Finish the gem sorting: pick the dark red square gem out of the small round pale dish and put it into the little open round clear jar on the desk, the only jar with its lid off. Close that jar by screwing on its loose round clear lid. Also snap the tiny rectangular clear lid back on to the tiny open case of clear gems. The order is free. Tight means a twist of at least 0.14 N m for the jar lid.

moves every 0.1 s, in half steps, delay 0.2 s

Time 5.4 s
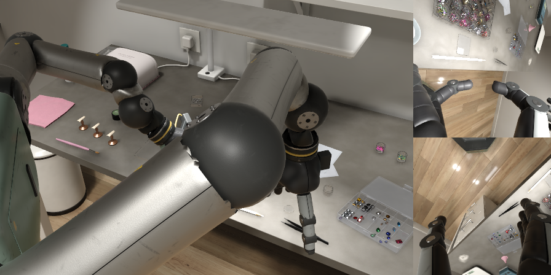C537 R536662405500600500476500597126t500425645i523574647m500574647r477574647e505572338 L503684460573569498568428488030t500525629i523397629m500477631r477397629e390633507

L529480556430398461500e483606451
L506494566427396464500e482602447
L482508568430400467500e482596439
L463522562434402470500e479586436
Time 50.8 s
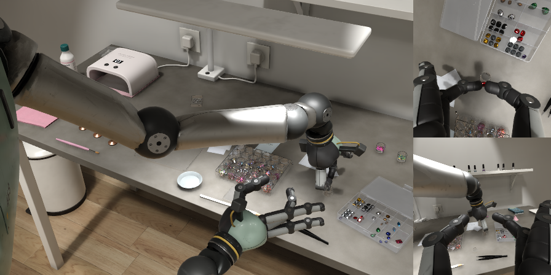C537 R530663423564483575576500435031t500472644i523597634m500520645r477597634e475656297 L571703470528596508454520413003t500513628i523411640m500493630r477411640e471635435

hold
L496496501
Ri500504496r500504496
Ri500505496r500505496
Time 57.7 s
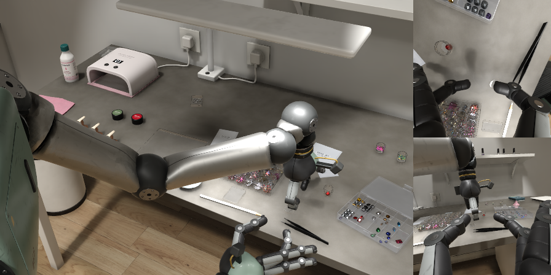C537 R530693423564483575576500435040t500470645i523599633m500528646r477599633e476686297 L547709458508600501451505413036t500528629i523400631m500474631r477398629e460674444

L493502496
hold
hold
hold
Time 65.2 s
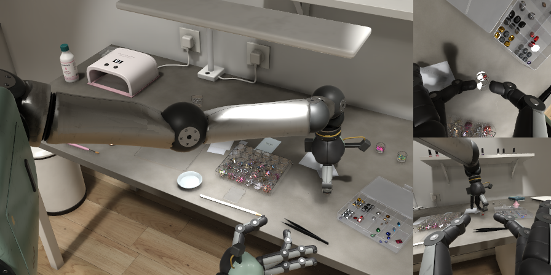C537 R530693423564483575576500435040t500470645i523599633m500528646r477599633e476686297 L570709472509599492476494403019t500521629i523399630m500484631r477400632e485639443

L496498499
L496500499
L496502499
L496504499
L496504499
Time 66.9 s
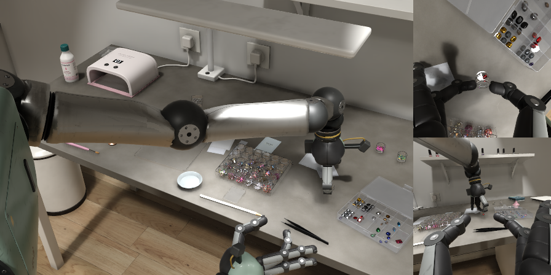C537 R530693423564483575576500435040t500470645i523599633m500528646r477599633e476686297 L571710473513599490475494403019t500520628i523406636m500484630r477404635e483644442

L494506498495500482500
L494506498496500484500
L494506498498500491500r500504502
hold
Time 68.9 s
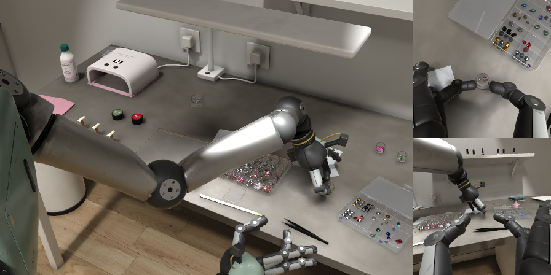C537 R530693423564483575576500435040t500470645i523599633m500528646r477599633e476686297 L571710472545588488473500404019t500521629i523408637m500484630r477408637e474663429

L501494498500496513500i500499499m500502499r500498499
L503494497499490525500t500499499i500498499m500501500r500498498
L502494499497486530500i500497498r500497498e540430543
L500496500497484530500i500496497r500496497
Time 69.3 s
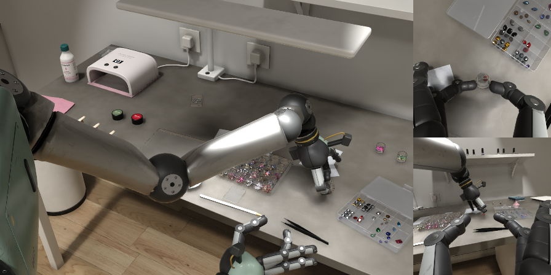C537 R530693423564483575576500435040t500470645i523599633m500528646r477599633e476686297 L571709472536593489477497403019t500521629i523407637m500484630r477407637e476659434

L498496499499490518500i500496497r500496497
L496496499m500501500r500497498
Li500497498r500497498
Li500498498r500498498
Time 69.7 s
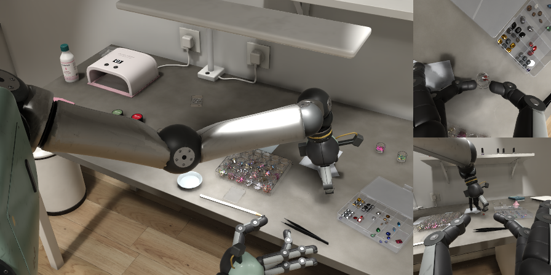C537 R530693423564483575576500435040t500470645i523599633m500528646r477599633e476686297 L571709472523597490485493401019t500521629i523402633m500484631r477401633e481649439

L498498499500500500500r500498498
Li500499499
L499498498501496504500
L499498496503490511500
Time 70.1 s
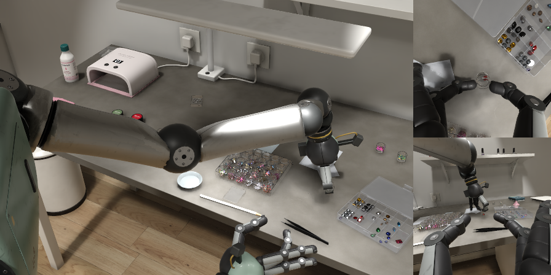C537 R530693423564483575576500435040t500470645i523599633m500528646r477599633e476686297 L571709472523597490485493401019t500521629i523400631m500484631r477402634e482649439

L499498496506484516500i500499499
L499498498505484518500
L499498498504488514500
L496500499
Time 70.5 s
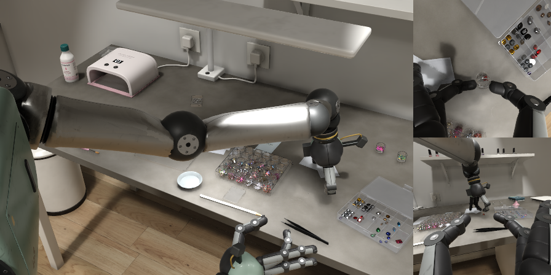C537 R530693423564483575576500435040t500470645i523599633m500528646r477599633e476686297 L572709472512599495496495400019t500520629i523399631m500484631r477402633e485638441

hold
L494502498
Li500501501
L494502498500498500500
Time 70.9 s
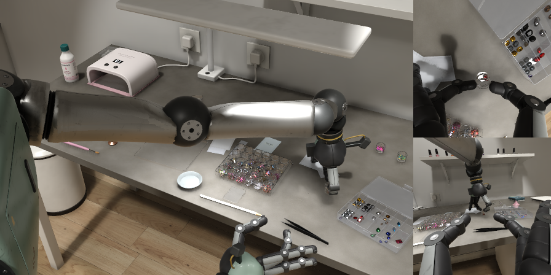C537 R530693423564483575576500435040t500470645i523599633m500528646r477599633e476686297 L572710472511599496498496400019t500520628i523399630m500484631r477402633e486635442

Lm500502499
L494500498500500500500i500502502r500497498
Li500503502m500503499r500498498
Li500503503r500499499
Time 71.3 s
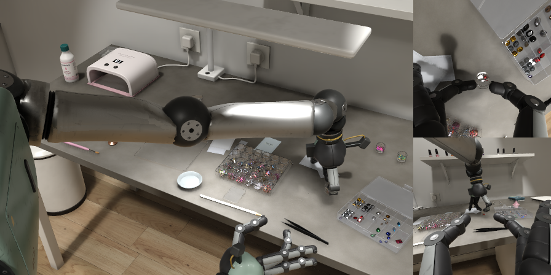C537 R530693423564483575576500435040t500470645i523599633m500528646r477599633e476686297 L571710472511599496498496400019t500520628i523400631m500484631r477402633e486635442

Li500503502m500503499
Li500502502r500503502
L496498499i500501501
L496494499i500501501r500503503
L496490499501500498500i500499499
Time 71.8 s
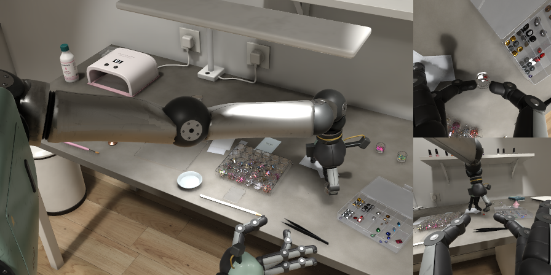C537 R530693423564483575576500435040t500470645i523599633m500528646r477599633e476686297 L571710472511599496498496400019t500520628i523403634m500484631r477403634e486635442

L497488497500500494500t500499500i500498498m500502499r500501501
L497490497500500492500r500499499
L496492499500500492500i500500499m500501499r500497498
L496498499500500492500t500499500i500500499r500498498
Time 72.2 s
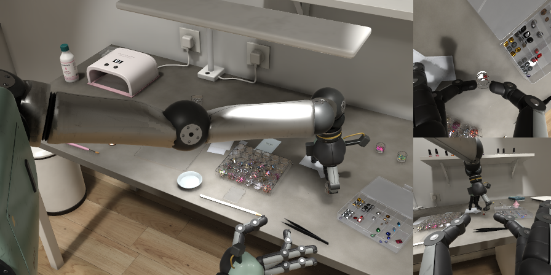C537 R530693423564483575576500435040t500470645i523599633m500528646r477599633e476686297 L572708472514599495498496400019t500521629i523402633m500484630r477404635e486638441

L496502499i500499499r500498498
L496504499m500501500
L496502499i500498499r500498498
L496502499
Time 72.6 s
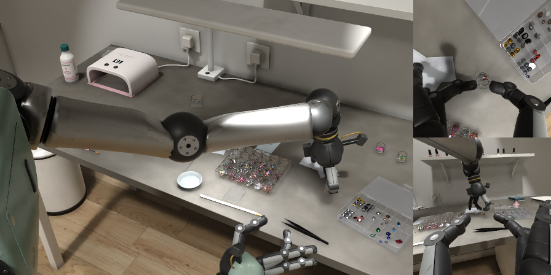C537 R530693423564483575576500435040t500470645i523599633m500528646r477599633e476686297 L572709472518598495498496400019t500521629i523401632m500484630r477402633e484642439

L496502499
hold
L496500499i500499500r500499500
hold
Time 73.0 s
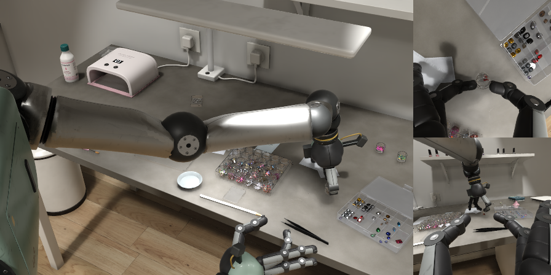C537 R530693423564483575576500435040t500470645i523599633m500528646r477599633e476686297 L572709472518598495498496400019t500521629i523400632m500484630r477401632e484642439

hold
L496496499i500499499r500500499
L496494499499500502500r500499499
L499492498499500510500
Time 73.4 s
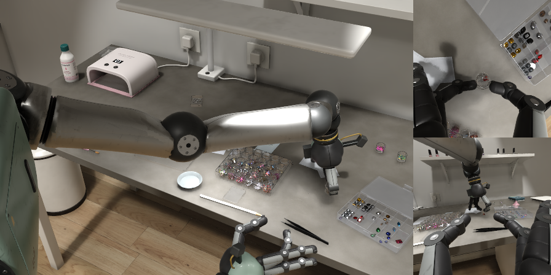C537 R530693423564483575576500435040t500470645i523599633m500528646r477599633e476686297 L572709472518598495498496400019t500521629i523401632m500484630r477400631e484642439

L501490498500500515500m500501500
L499490498501500511500
L494496498
hold
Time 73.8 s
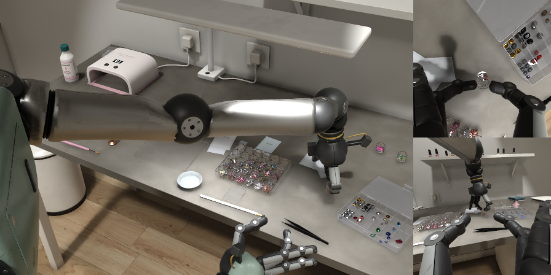C537 R530693423564483575576500435040t500470645i523599633m500528646r477599633e476686297 L572708472510599496498496400019t500521629i523400632m500484631r477401632e487632443

hold
L494498498e498506499
L494500498e496514499
Le496514501
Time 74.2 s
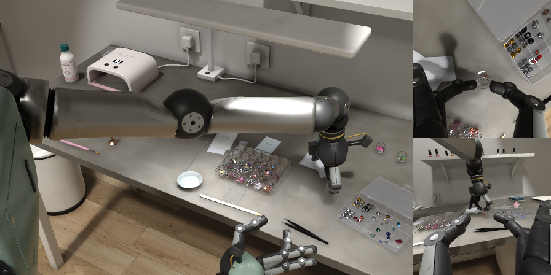C537 R530693423564483575576500435040t500470645i523599633m500528646r477599633e476686297 L572708472510599496498496400019t500521629i523400632m500484631r477400632e487632443

L495500496e498510501
L494500498e499504504
L494502498e499502504
Le499498502
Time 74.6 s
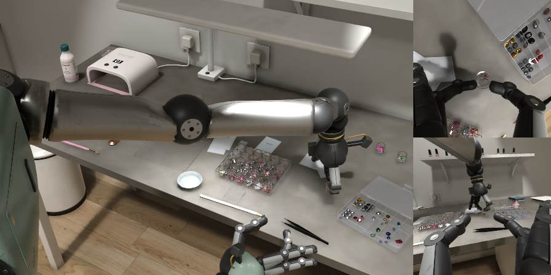C537 R530693423564483575576500435040t500470645i523599633m500528646r477599633e476686297 L572709472509599496498496400019t500521629i523400632m500484631r477400632e486635443

hold
hold
hold
hold
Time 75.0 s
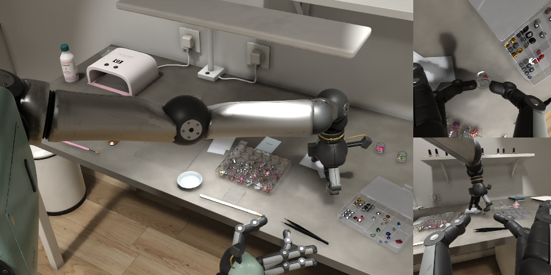C537 R530693423564483575576500435040t500470645i523599633m500528646r477599633e476686297 L572709472510599496498496400019t500521629i523400632m500484631r477400632e486635443

L495500496
hold
hold
hold
L494496498
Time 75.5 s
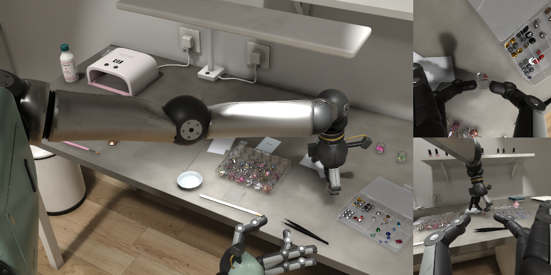C537 R530693423564483575576500435040t500470645i523599633m500528646r477599633e476686297 L572710472510599496498496400019t500521629i523400632m500484631r477400632e486635443

hold
L497496497
L499496498
L498496499
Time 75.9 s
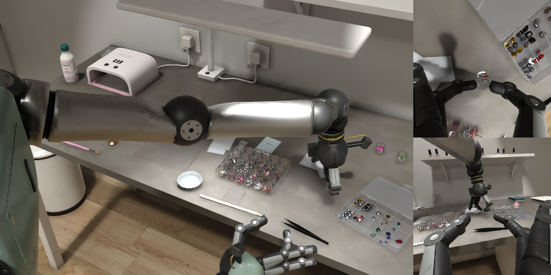C537 R530693423564483575576500435040t500470645i523599633m500528646r477599633e476686297 L572709472509599496498496400019t500521629i523400632m500484631r477400632e486635443

hold
L496498499e499502504
L496500499e498506506
L496502499e496508505
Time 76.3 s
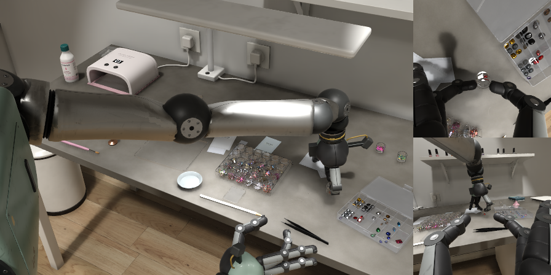C537 R530693423564483575576500435040t500470645i523599633m500528646r477599633e476686297 L573709472510599496498496400019t500521629i523400632m500484631r477400632e486634443

L494502498e498508506
Le499506504
L494500498
hold
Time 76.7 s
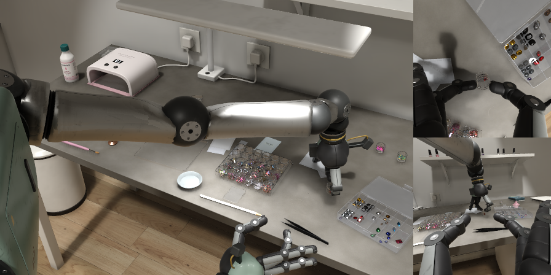C537 R530693423564483575576500435040t500470645i523599633m500528646r477599633e476686297 L573710472509599496498496400019t500521629i523400632m500484631r477400632e485636443

hold
hold
L494496498
L494492498
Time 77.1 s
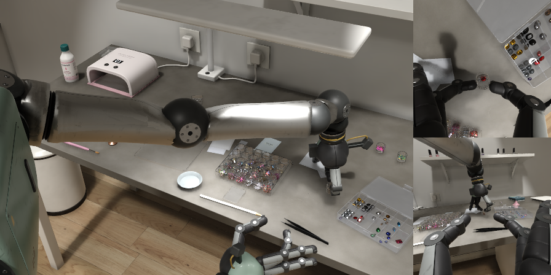C537 R530693423564483575576500435040t500470645i523599633m500528646r477599633e476686297 L573710472510599496498496400019t500521629i523400632m500484631r477400632e485637443

L494490498
L494486498
hold
L495494496
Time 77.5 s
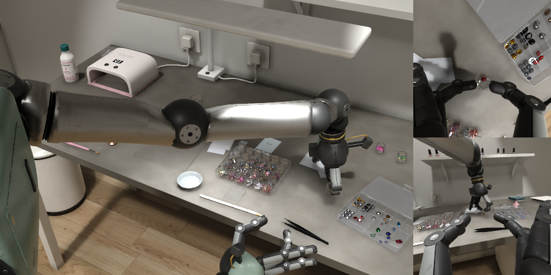C537 R530693423564483575576500435040t500470645i523599633m500528646r477599633e476686297 L572709472510599496498496400019t500521629i523400632m500484631r477400632e485638443

hold
hold
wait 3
L496496499
hold
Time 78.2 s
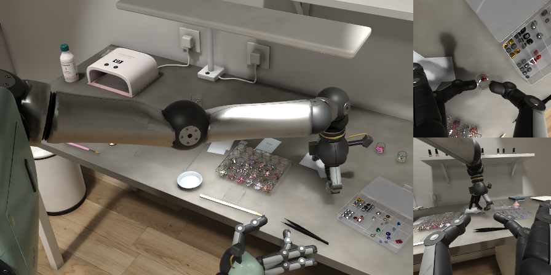C537 R530693423564483575576500435040t500470645i523599633m500528646r477599633e476686297 L572708472510599496498496400019t500521629i523400632m500484631r477400632e485638443

hold
hold
R515498519 L488476492499474502500
R532500539 L482458484499446504500
R538498547 L481452480498434506500
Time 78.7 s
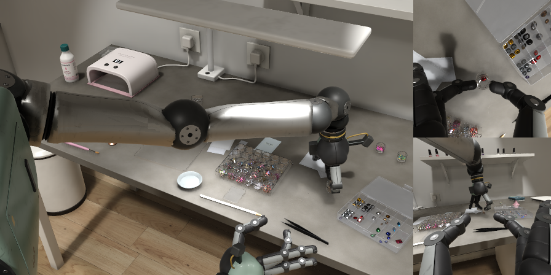C537 R531693424564483575576500435040t500470645i523599633m500528646r477599633e476686299 L572707472509599496506495400019t500521629i523400632m500484631r477400632e485638442

R538500542 L481460480498434506500
R539498545 L480462477498432506500
R539498545e519488556 L478468477498434506500
R537498544 L479470479500434506500
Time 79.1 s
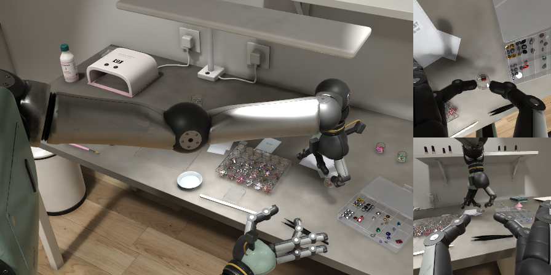C537 R540693435564482575576500435040t500470645i523599633m500528646r477599633e478685310 L569698468507600498552495415019t500521629i523400632m500484631r477400632e487635438

R539498545 L478474477498434508500
R537498544 L478474475498434506500
R537498544 L476476476498434506500
R537500544498500499500 L478476477498434506500
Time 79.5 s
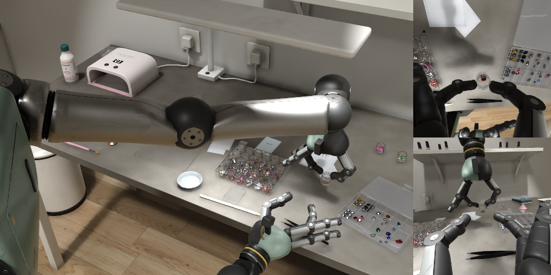C537 R548693443564482575576500435040t500470645i523599633m500528646r477599633e481682322 L565694464504600499583496445019t500521629i523400632m500484631r477400632e489629435

R536498542 L479476479498440506500
R522498525 L484484485499462504500
hold
hold
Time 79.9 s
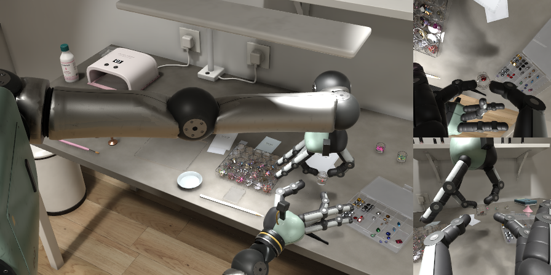C537 R556693453564483575576500435040t500470645i523599633m500528646r477599633e482679334 L562689459501600499599499489019t500521629i523400632m500484631r477400632e490623433

hold
hold
hold
R499498498
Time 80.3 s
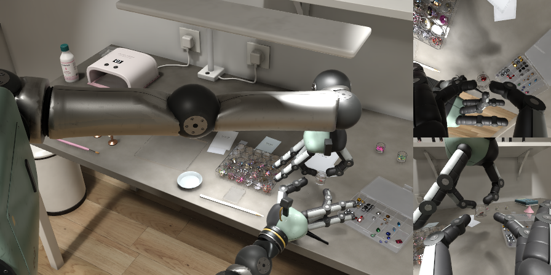C537 R556694453564483575576500435040t500470645i523599633m500528646r477599633e482679334 L561689459501600499599499490019t500521629i523400632m500484631r477400632e491623433

R499498496
hold
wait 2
R509500513t500503500m500497500
R519502526t500502500i500504497r500504497
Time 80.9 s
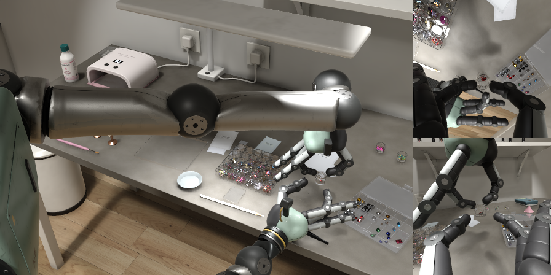C537 R557694453564483575576500435040t500470645i523599633m500528646r477599633e482679333 L561689459501600499599499490019t500521629i523400632m500484631r477400632e490623433

R518500530t500509498i500502498m500486496r500502498
R514500523t500502500i500503497m500498500r500503497
R507498512t500505499m500494499
Rt500499501i500502498m500504502r500502498
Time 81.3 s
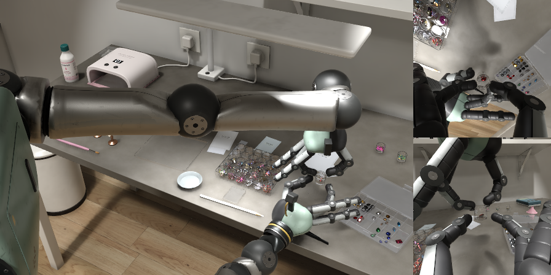C537 R561695459564483575576500435027t500475644i523601631m500520645r477601631e481675343 L561689459501600499599499490019t500521629i523400632m500484631r477400632e490623433

Rm500503501
hold
hold
hold
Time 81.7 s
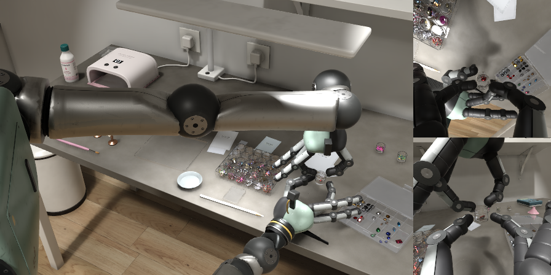C537 R561695459564483575576500435031t500475645i523602629m500523646r477602629e481675344 L561689459501600499599499490019t500521629i523400632m500484631r477400632e491623433

R497496497t500503500m500497500
Rt500505500m500496500
R497498497m500496500
R497498497t500505500m500496500
Rt500505500m500496500
Rt500505500m500496500
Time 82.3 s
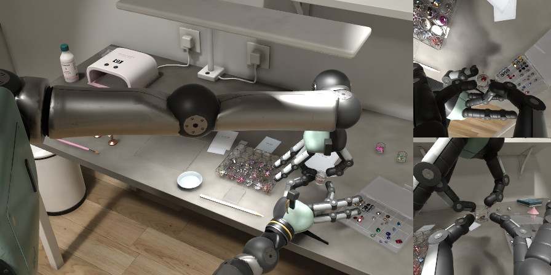C537 R561694459564483575576500435023t500479645i523602629m500519646r477602629e481675344 L561689459501600499599499490019t500521629i523400632m500484631r477400632e490623433

Rt500503499m500496499
Rt500508497i500496503m500486495r500496503
Rt500514494i500494505m500477490r500494505
Rt500516493i500494505m500476489r500494505
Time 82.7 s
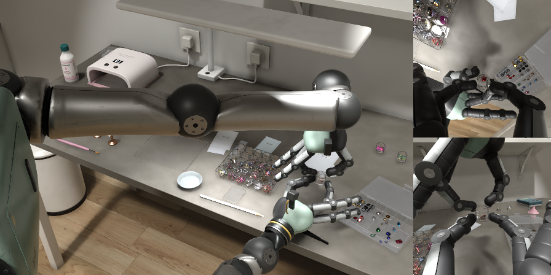C537 R560695459564483575576500435020t500481645i523602629m500519647r477602629e481675344 L561689459501600499599499490019t500521629i523400632m500484631r477400632e490623433

Rt500517493i500494505m500475489r500494505
Ri500494505r500494505
Ri500493505r500493505
R499496498i500493504r500493504
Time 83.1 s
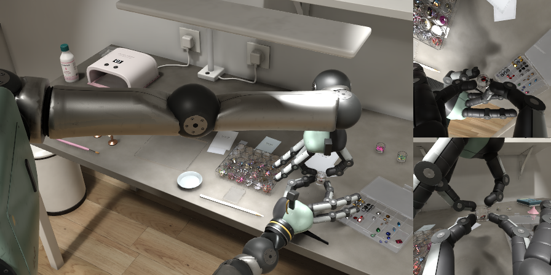C537 R561695459564483575576500435017t500482644i523595636m500517646r477595636e481675344 L561689459501600499599499490019t500521629i523400632m500484631r477400632e491623433

Ri500493504r500493504
Ri500493504r500493504
Ri500493504r500493504
Ri500493504r500493504
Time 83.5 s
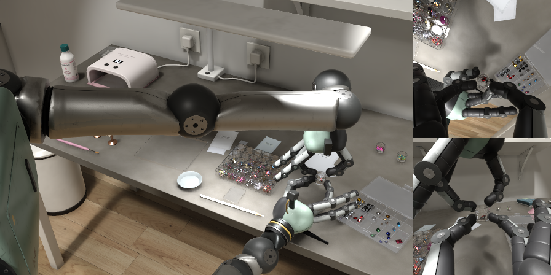C537 R561694459564483575576500435017t500482644i523586641m500517646r477586641e481675344 L561689459501600499599499490019t500521629i523400632m500484631r477400632e491623433

R497496497i500494503r500494503 Li500499499m500500499r500499499
Lt500499500i500499500m500501500r500499500
Lt500501500m500499500
hold
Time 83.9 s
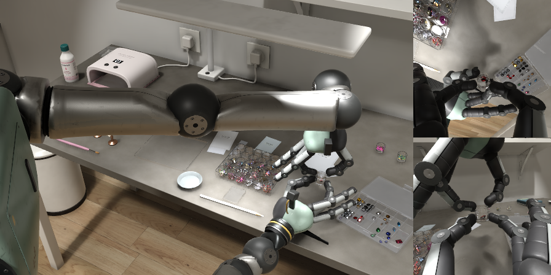C537 R560694459564483575576500435017t500482644i523580644m500517646r477580644e481675343 L561689459501600499599499490019t500521629i523401632m500484630r477401632e491623433

Lt500502500i500500501m500498500r500500501
Lt500502500i500502502m500498500r500502502
Lt500504500i500502502m500496500r500502502
Lt500502500i500499499m500496500r500499499
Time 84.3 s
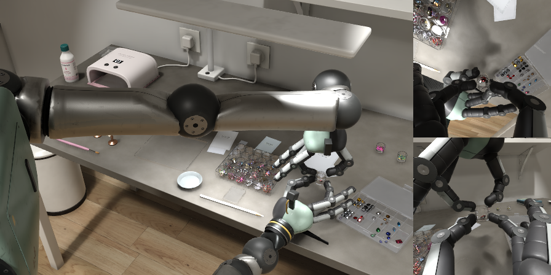C537 R560694459564483575576500435017t500482644i523579645m500517646r477579645e481675343 L561689459501600499599499490022t500522629i523400632m500483631r477400632e490623433

Lt500501500i500497497r500497497
Li500496496r500496496
L496498499
L496500499
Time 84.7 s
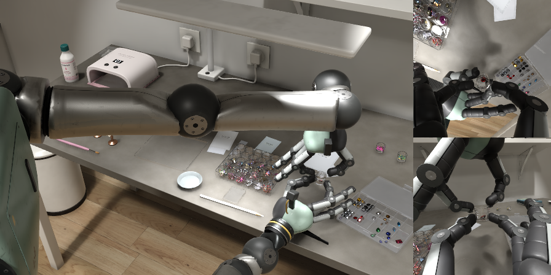C537 R560694459564483575576500435017t500482644i523579645m500517646r477579645e481675343 L561689459501600499599499490027t500524629i523402633m500479631r477402633e490623433

L495502496i500497498r500497498
L495504496t500499500e498512499
Li500496496r500496496e498512499
Li500497497r500497497
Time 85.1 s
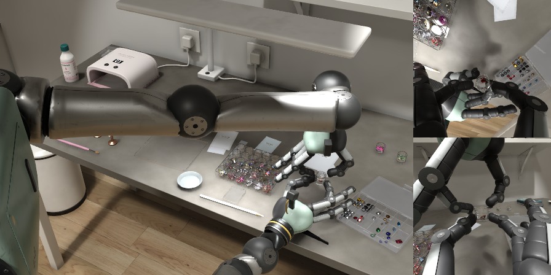C537 R560694459564483575576500435017t500482644i523579645m500517646r477579645e481675343 L561690459501600499599499490027t500524629i523401632m500479631r477401632e490624433

hold
hold
Lt500497500m500504500
Lt500495500m500505500
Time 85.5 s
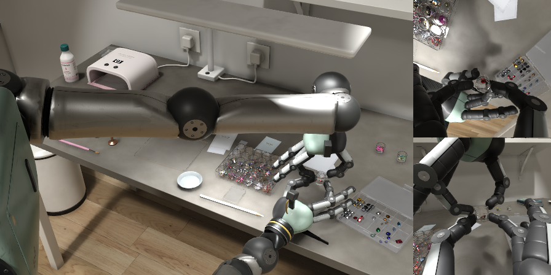C537 R560694459564483575576500435017t500482644i523579645m500517646r477579645e481675343 L561690459501600499599499490027t500523629i523398629m500479631r477398630e490624433

Lm500505500
Lt500500499m500501499
Lt500499498i500502502m500505497r500502502
Lt500496497i500506505m500509495r500506505
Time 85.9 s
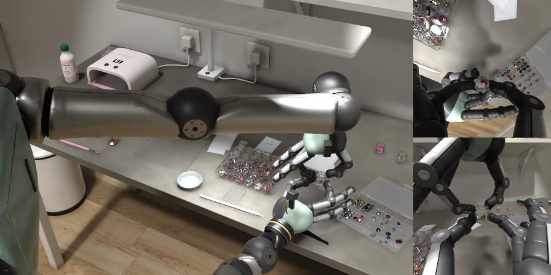C537 R560694459564483575576500435017t500482644i523579645m500517646r477579645e481675343 L561690459501600499599499490021t500521629i523398629m500482631r477398629e490624433

Lt500494497m500510495
Li500506505r500506505
Lt500493497i500506505m500510496r500506505
Li500507505r500507505
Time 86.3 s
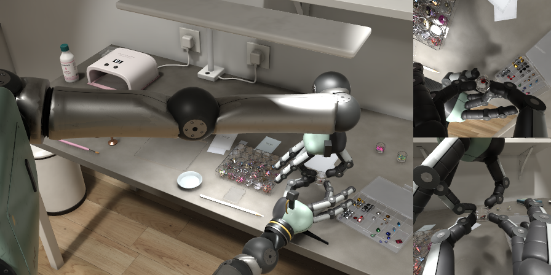C537 R560694459564483575576500435017t500482644i523579645m500517646r477579645e481675343 L561690459501600499599499490019t500520628i523404635m500484630r477404635e490624433

Li500507505r500507505
Li500506504r500506504
Lt500493497i500506504r500506504
hold
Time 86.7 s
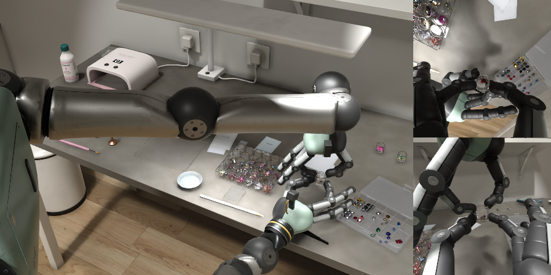C537 R560694459564483575576500435017t500482644i523579645m500517646r477579645e481675343 L561690459501600499599499490019t500520628i523411640m500484630r477412640e490624433

hold
L495500496
hold
hold
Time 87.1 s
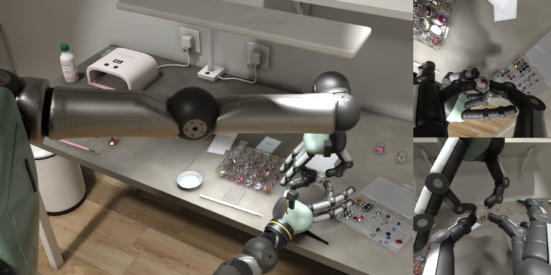C537 R560694459564483575576500435017t500482644i523579645m500517646r477579645e481675343 L561690459501600499599499490019t500520628i523415642m500484630r477415642e490624433

hold
L496500499502524501500
L496500499502550501500
L496498499500572500500
